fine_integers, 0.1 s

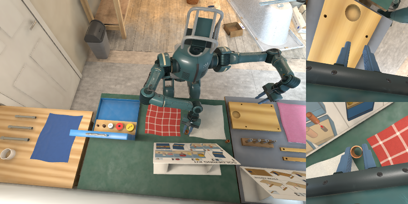R 505 -124 891, 44 -23 -87, -45 -89 0, 24. L 386 373 990, 1 -26 -96, -100 -2 -1, 30. Base. Camera 756 -372 1899, -45 5 -89, 13 99 -1
50549,-12380,89109,28410,-6792,7606,2407,38560,37347,99028,20994,-20683,2910,2957,0,0,0

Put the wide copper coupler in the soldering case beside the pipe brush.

50301,-13372,93338,28401,-6814,7564,1767,38532,37354,99043,20996,-20687,2916,2957,-5,-8,0
